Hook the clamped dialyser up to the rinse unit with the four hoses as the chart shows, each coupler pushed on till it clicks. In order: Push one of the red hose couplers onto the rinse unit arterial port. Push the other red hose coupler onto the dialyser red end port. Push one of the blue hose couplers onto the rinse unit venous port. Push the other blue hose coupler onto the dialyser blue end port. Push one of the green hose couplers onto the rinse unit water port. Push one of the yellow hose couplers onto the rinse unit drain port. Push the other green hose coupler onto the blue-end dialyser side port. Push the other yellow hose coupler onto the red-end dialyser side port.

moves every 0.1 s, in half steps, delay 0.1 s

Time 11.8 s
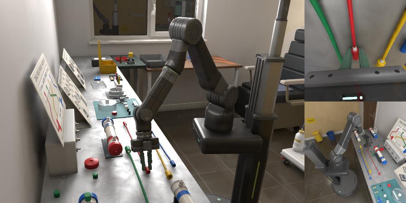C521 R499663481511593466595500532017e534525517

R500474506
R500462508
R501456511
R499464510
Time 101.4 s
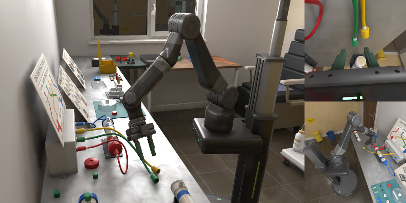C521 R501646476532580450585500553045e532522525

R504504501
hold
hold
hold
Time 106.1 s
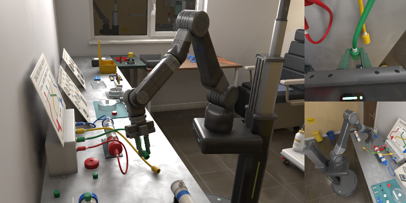C521 R496641480520595477587494549023e542518522

R439410560545490517500
R439408560545492519500
R439408562545490523500
R437414569546488528500
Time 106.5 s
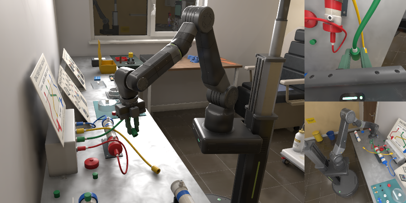C521 R483622493508599510585488552023e546514525

R434424579546488530500
R435442590545486533500
R436462600543484537500
R442486608541482539500
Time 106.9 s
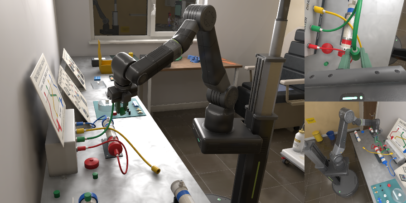C521 R470608506489592537583488554023e548513527

R447508614535482537500
R454524610531480536500
R460530603526480534500
R467534588522480531500
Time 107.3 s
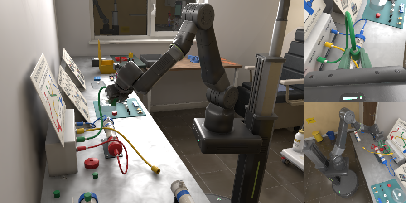C521 R457607531458569559578495563023e546512531

R471538573518480526500
R478542554512486516500
R485544539506492510500
R488548526
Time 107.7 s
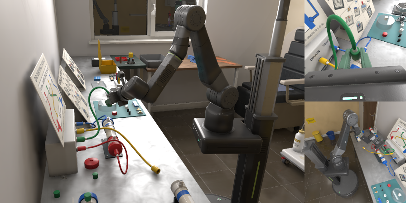C521 R450615547439552560570499572023e538514536

R493550517
R495544511500498500500
R496536507
R499520504
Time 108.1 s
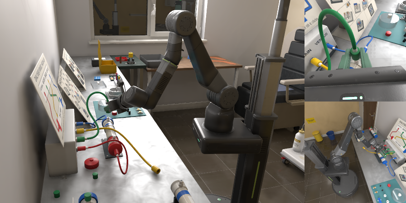C521 R448625551437550559568500573023e529520537

hold
hold
hold
hold
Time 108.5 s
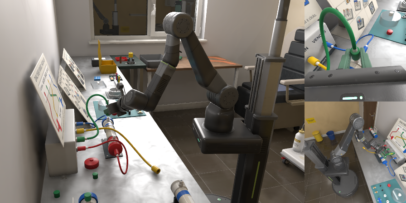C521 R447628551436550559568500573023e527521536

R502502501
R502506501
R501510502
R501510502500502500500
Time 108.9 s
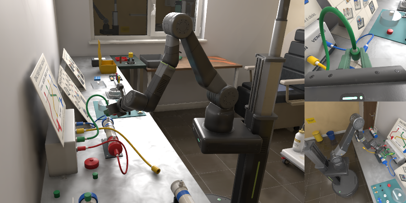C521 R447629551436550559568500573023e527522536

R504510501
R502510501
R502510501
R502510501
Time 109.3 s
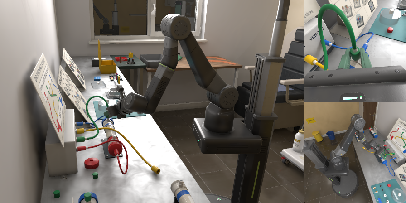C521 R447631551437550560569500573023e525523535

R504512501
R504514501
R504516501499500498500
R504518501
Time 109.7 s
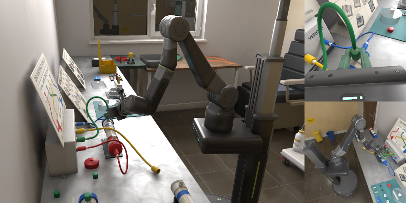C521 R447633551436549560569500573023e524525535

R504520501497500495500
R504524501
R504522501
R504524501495500495500
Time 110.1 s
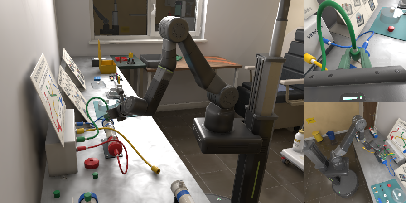C521 R447634551436549560569500573023e523526534

R504528501
R504532501
R504536501
R498502499500500500500
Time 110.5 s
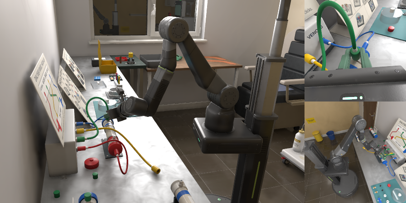C521 R447634551436548560569501573023e522526534

R498502499499500498500
hold
hold
hold
hold
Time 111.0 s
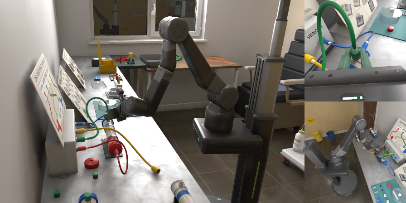C521 R447634551437548560569500572023e523526534

R498500499
R498496499
R498494499
R498492499
hold
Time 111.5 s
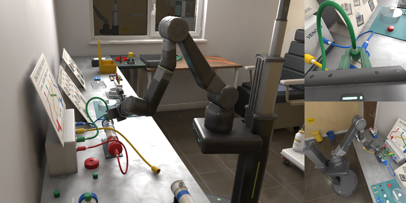C521 R447634551437549560569500572023e523526534

hold
R498494499
R498498499501498502516
hold
hold
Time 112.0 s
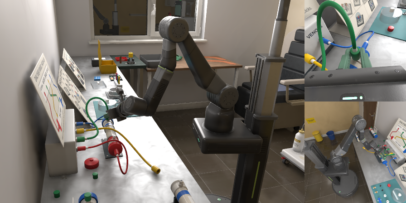C521 R447634551437549560569500573023e523526534

R498498499499500502500
hold
hold
R506496502
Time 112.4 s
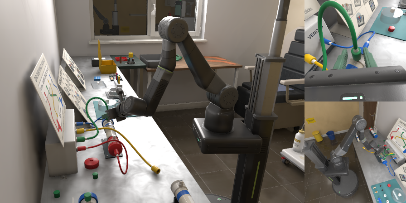C521 R446634551437549560569500573039e523526534

R512490493
R521482483
R532472469
R542464462500500500506
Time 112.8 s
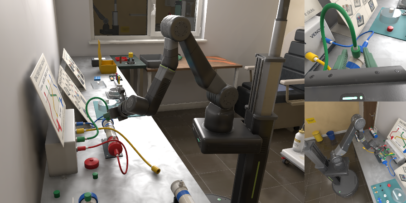C521 R449631548436549560569500573039e525524533

R547468457501502498500
R547476459500508494500
R541490464499518483500
R540500468497526474500
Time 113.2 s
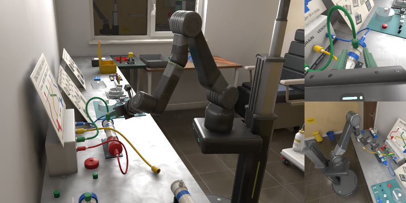C521 R459626540441551562572498570045e534519528

R543512464491528466500
R547518459486530461500
R550520456481528457500
R551520452475524456500
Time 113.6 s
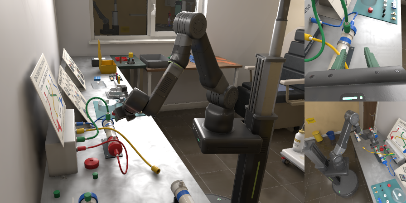C521 R468628531469567567582483555045e538520522

R551520452471520456500
R549518452466518459500
R547518451461514462500
R543516450457512463500
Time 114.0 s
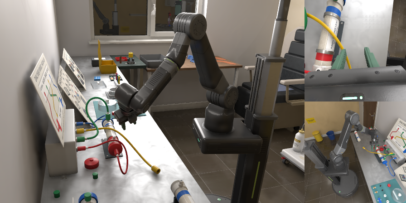C521 R478633520502585552581468549045e538521520

R541514449454508466500
R541512451452506472500
R541512451449504475500
R538510453448504479500
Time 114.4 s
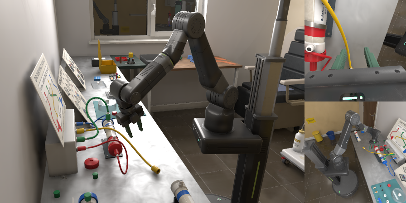C521 R487636509525595521576468557045e537520523

R534510454447502483500
R534510454444500486500
R531510457443500490500
R528514460446500493500
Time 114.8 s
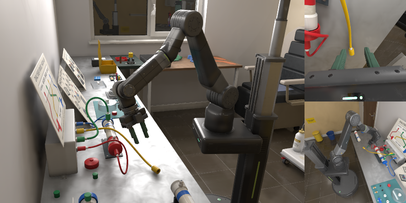C521 R494639498537591483573483567045e535519528

R526524466459500497500
R525536470473502499500
R523538477487502501500
R516532488
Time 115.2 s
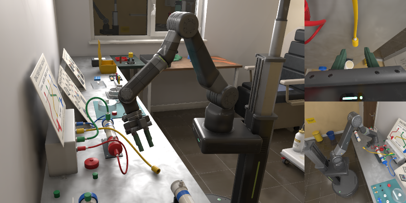C521 R499645490539583460573500569045e532521530

R509518496
hold
hold
hold
R509508496501502502500
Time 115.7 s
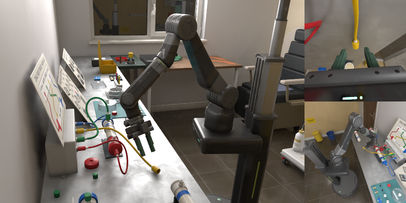C521 R501648489538583459573500569045e530522528

R516522488503504503500
R522536481507506506500
R525544478507508506500
R524540480505506505500
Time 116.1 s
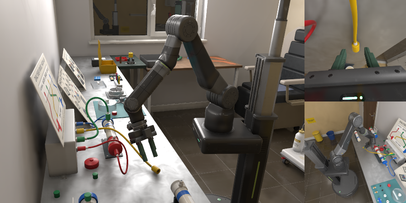C521 R504654485534585461575500566045e530523525

R519534485
R516528488
R513524489
R508514494
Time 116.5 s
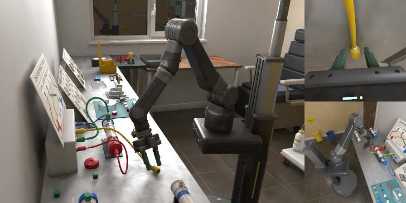C521 R508661482532586461576500565045e530527520

hold
hold
R501498502500500500460
R501498502500500500460
R501498502500500500460
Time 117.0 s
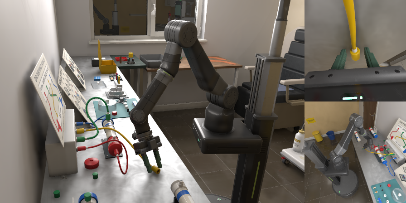C521 R508663481532586461576500565045e529528518

R501498502500500500464
hold
hold
R501496502
R498488508
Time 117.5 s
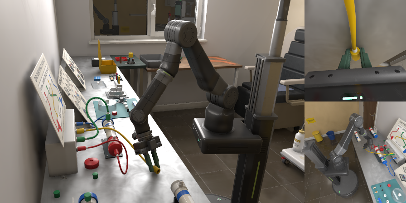C521 R508663481532586462576500565022e529528518

R494478513
R489468518
R484462520
R487468517
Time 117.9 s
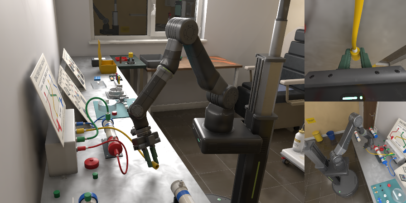C521 R506658484532586461576500565022e530526521

R495480511
R500492506
hold
hold
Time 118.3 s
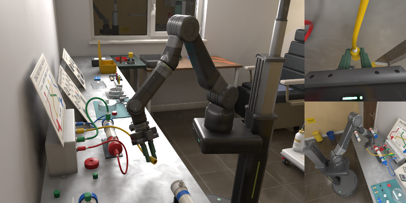C521 R504654486532586462576500565022e531523524

hold
R501490504506498502500
R502478509514494502500
R502460515526492505500
R500448523535490508500
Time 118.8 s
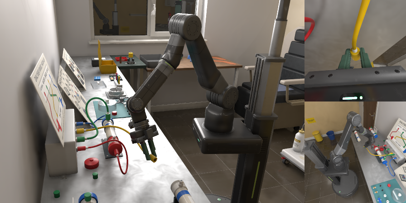C521 R504651487533589469574496567022e533522524

R497436526542486512500
R496428530546486515500
R494422529548486522500
R493422531547486526500
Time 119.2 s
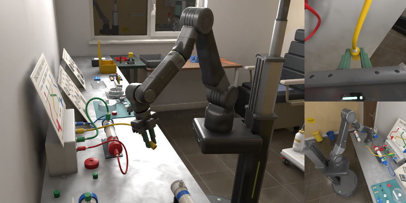C521 R503638492525597500569482570022e545516523

R489422530544486529500
R485424529541486532500
R476434524537484538500
R467444522534484541500
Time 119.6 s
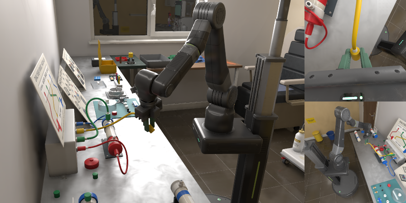C521 R500621498501595532567475570022e556510524

R453456518530482542500
R442466513525480544500
R431478509522480546500
R424488505518478547500
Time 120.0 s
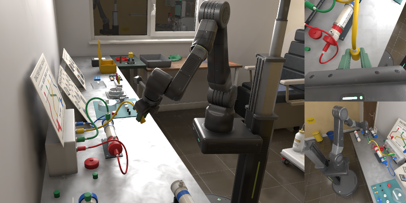C521 R489613501467581549565481574022e561509523

R420498504514476548500
R420504502508474546500
R431510501505474541500
R444518501503476534500
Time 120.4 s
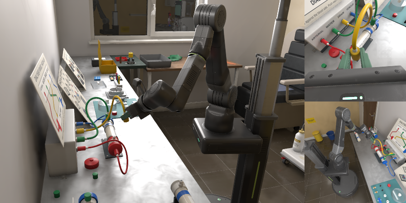C521 R473612501435560547555495583022e556512519

R458526501500484521500
R470536504499492510500
R477542508499496504500
R483546510
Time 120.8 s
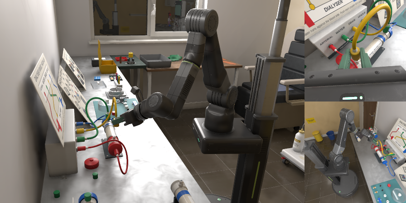C521 R464619501423550540547501588022e548517517

R489540509
R494532507
R499516504
hold
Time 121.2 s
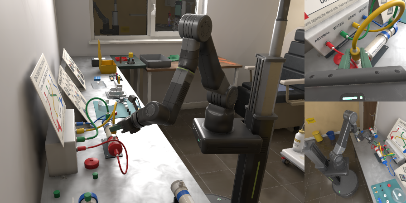C521 R461627502423550540546501589022e542522514

R503498503
hold
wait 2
R501502504
R503508505500502500500
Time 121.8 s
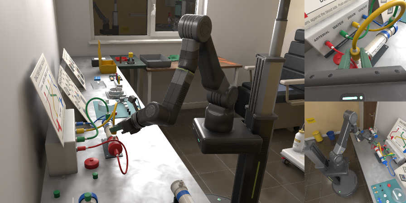C521 R462627502423550540546501589022e542522514

R503510505
R501510502
R501508502
R501510502
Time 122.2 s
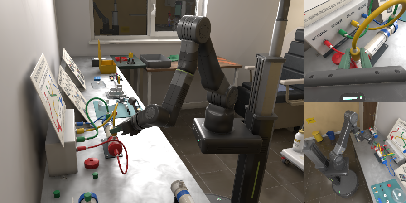C521 R462629502424550540547501588022e541523513

R501510502
R501510502
R501510502
R501512502
